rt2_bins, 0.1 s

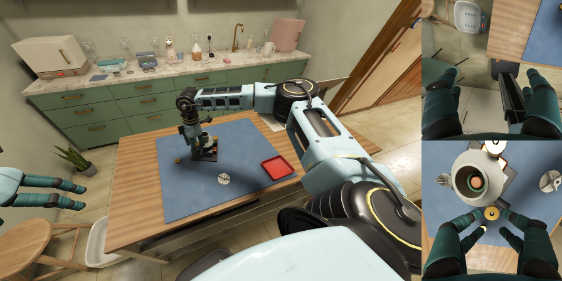R 524 -168 118, 0 0 -100, -100 -3 0, 29, tips 19 -22 131, 19 23 131, -19 21 131, -19 -21 131. L 352 213 296, 0 0 -100, 0 -100 0, 112, tips 19 66 131, 19 -66 131, -19 -66 131, -19 66 131. Base. Head -28 47. Camera 124 -38 585, 60 -33 -73, -47 -88 0

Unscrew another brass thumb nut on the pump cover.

0 129 127 128 127 127 109 189 128 128 128 128 128 128 128 128 128 128 128 128 128 128 128 128 128 128 0 128 128 128 128 128 128 128 128 128 128 128 128 128 128 128 128 128
